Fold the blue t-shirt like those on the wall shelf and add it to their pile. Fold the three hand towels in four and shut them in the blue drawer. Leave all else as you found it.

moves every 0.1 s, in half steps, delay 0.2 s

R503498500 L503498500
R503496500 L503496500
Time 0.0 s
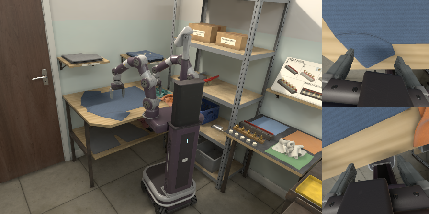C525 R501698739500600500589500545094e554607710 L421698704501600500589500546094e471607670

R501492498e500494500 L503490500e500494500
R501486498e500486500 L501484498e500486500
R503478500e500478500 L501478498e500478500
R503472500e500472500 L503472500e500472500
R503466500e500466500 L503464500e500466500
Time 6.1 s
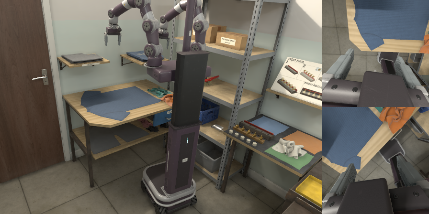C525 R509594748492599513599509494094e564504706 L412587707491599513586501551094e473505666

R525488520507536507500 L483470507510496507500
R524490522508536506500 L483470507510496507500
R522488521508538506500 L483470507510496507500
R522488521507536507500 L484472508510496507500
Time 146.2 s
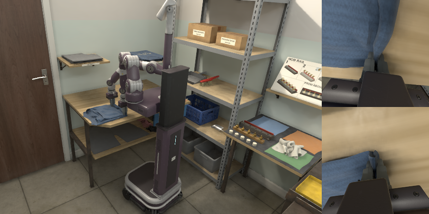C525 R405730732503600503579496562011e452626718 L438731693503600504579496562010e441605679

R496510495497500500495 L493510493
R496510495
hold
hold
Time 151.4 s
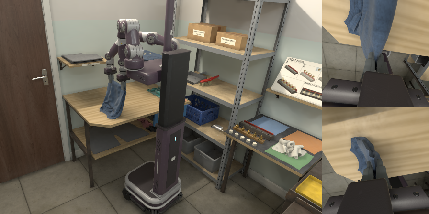C525 R404673731503600501579497562010e452568717 L436674691503600502579496562008e440547680

R503490500 L502492497499500502500e509498484
R504472498 L503474495
R506452499500500503500 L506454495499500502500
R508432499 L508434496496500502500
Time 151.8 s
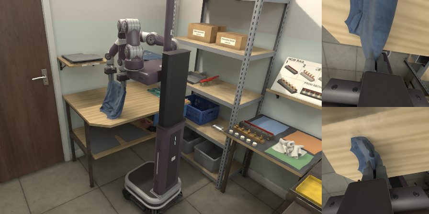C525 R404671731503600502579497562010e452566717 L436672691502600502579497562008e442545677

R511418498498500503500 L509420494496500502500
R513412499 L509416491496502502500
R516412502499504502500 L507416490496506502500
R520410502500510500500 L507416487497510500500
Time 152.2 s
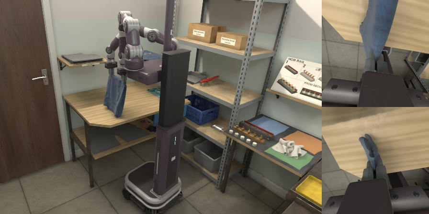C525 R406655731500600501579500562010e456552717 L437656691500600501579499561008e444530677

R525410503500514500500 L504414488499514502500
R528412505498518499500 L503416485497516500500
R527420507498518499500 L502422487497516500500
R521436505498514499500 L501436491498514499500
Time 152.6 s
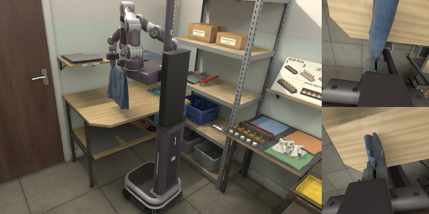C525 R410637732499600501584500554010e464537716 L438638688499600501584500554008e449516665

R515458503500510500500 L501458496498510499500
R508478503 L501480498
L503494500
L503498500500502500500
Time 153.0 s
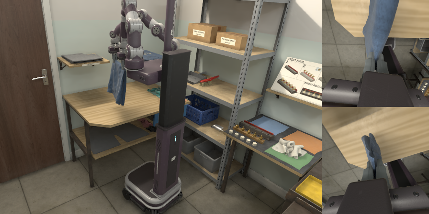C525 R413628732499600500588500548010e468531716 L438629687500600500588500548008e452510656

hold
R504498498500500500500
hold
hold
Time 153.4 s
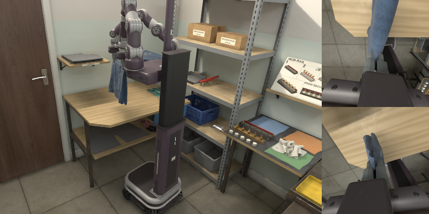C525 R413628733500600500588500548010e468531716 L438629687500600500588500547008e452510656

R504496498 L504498498
L504498498
hold
L504498498
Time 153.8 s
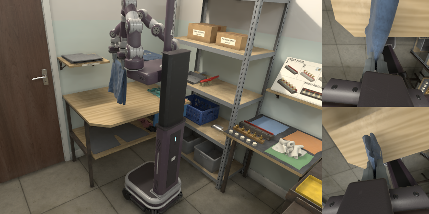C525 R413628732500600500588500548010e468531716 L438629687500600500588500547008e452510656

hold
hold
hold
hold
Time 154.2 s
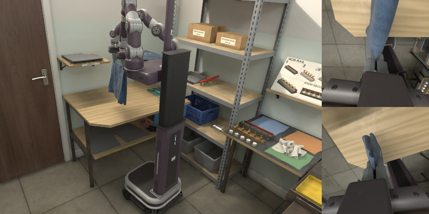C525 R413628732500600500588500548010e468531716 L438629687500600500588500547008e452510656

hold
R501498498
hold
hold
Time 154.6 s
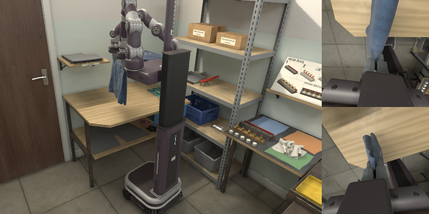C525 R413628732500600500588500548010e468531716 L438629687500600500588500547008e452510656

R503498500
hold
hold
hold
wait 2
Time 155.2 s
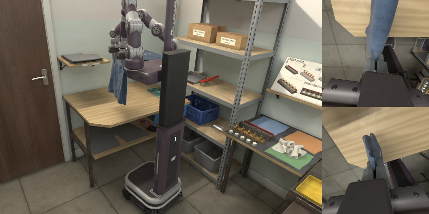C525 R413628732500600500588500548010e468531716 L438629687500600500588500547008e452510656

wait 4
R514488505499508502500 L502488501499508502500
R526476511500516503500 L500476503498516503500
R539464518499524504500 L501464506498522506500
R547458524499528504500 L500458507498528506500
R550454526497530505500 L499454509498530506500
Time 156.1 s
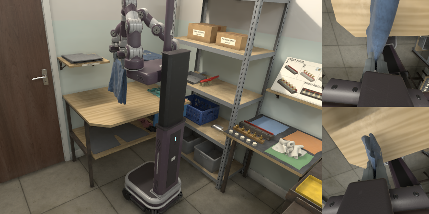C525 R416625734498600500591501541010e473526717 L437626688499600499591502541008e454508653

R550452526497532505500 L497452510498530506500
R550452523498532506500 L497454510497530508500
R549452520500532507500 L497454510499530509500
R549452518500530510500 L499454512499530512500
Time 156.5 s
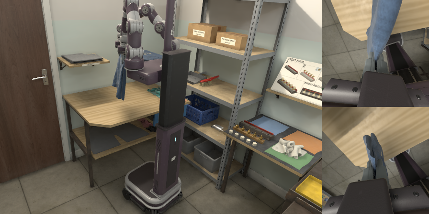C525 R426616739494600499598506520010e484517718 L437616690494600499598506520008e457506647

R548452512501528513500 L501452513501528513500
R549450510501528513500 L501450513501526516500
R549450510502528514500 L501450516501526516500
R549450510502528514500 L501452516501528516500e511488478
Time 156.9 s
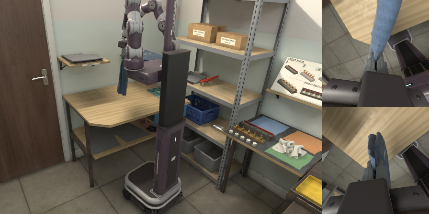C525 R436606743485599501599515500010e497509715 L436607693486599501599514500008e461503641

R548450512501526516500e570476471 L501452516501528516500e508486479
R546450511501526516500 L501450516503526517500
R547450509504526515500 L501452516502524518500
R546446508506526516500 L504448515504524518500
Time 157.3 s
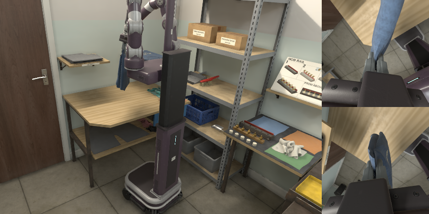C525 R446596746474596506595526481010e512503710 L436596696475597506595525480008e463501636

R545444505507526517500 L506446516506524519500
R543442501507524517500 L507444517508524520500
R543438501509522519500 L507440517509522521500
R542438503510522520500 L506438519510522520500
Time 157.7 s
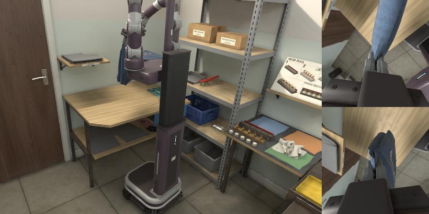C525 R456585747464592515585539465009e528501700 L437586700464592515586539466007e464501629

R541440505510522520500 L506442519509520519500
R532452503507518515500 L506454516508516516500
R522466503505512511500 L505468511506512512500
R509482504504506505500 L501484506
